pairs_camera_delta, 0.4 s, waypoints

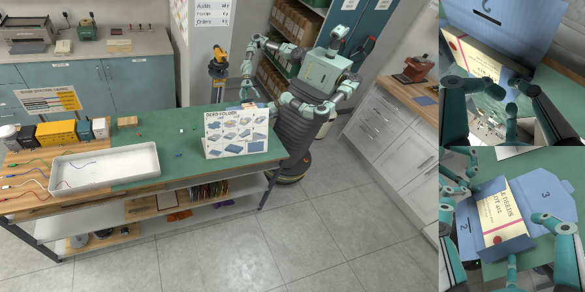R 218 -370 1816, 4 100 7, -85 -1 52, 131, tips 0 -99 137, 39 22 147, -66 38 144. L 327 -238 1764, -58 39 72, 74 62 26, 9, tips 0 0 147, 17 -9 108, -16 -10 108. Base. Camera 1162, 10 -66 -74

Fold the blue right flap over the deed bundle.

R: position x=+5 y=+10 z=-9 rotation rx=-0.4 ry=+0.1 rz=-0.1 grip=-2 thumb thumb_x=+0 thumb_y=+0 thumb_z=+0 index index_x=+0 index_y=+0 index_z=+0 middle middle_x=+1 middle_y=-2 middle_z=+0 | L: position x=+0 y=+2 z=+2 rotation rx=+0.0 ry=+0.1 rz=-0.1 grip=+4 thumb thumb_x=+0 thumb_y=+7 thumb_z=+4 index index_x=+0 index_y=+0 index_z=+0 middle middle_x=+0 middle_y=+0 middle_z=+0 | base forward=+0 left=+0 turn_left=+0.0
